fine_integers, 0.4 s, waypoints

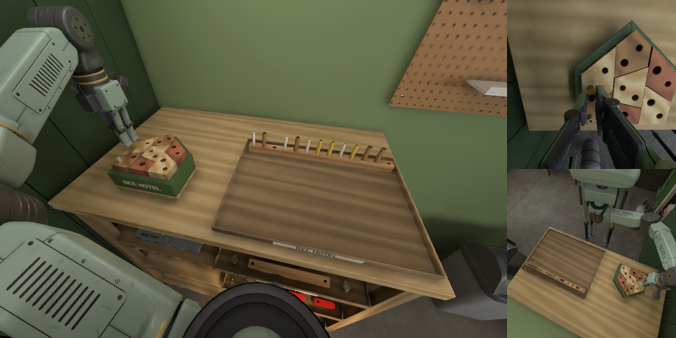R 667 374 138, -1 -2 -100, -19 -98 2, 11. Base. Head 2 45. Camera 237 3 450, 71 2 -70, 3 -100 0
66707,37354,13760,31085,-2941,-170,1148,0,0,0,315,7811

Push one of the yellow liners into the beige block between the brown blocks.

66721,37279,11301,31192,-3048,-47,944,-45,-17,-1,322,7809
